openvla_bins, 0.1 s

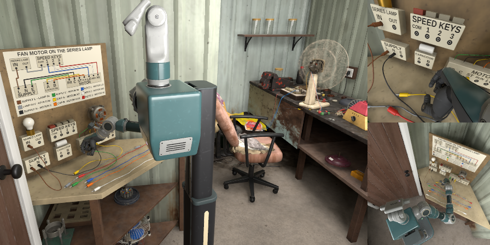R -517 174 1381, -26 97 -2, -81 -21 55, 10, tips 17 30 106, 18 65 108, 6 43 74, -10 40 66, -21 39 60. Base. Camera 1520, 0 -94 -35

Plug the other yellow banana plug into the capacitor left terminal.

128 132 129 128 128 128 26 128 128 128 128 128 128 128 128 128 128 128 128 128 128 128 128 128 128
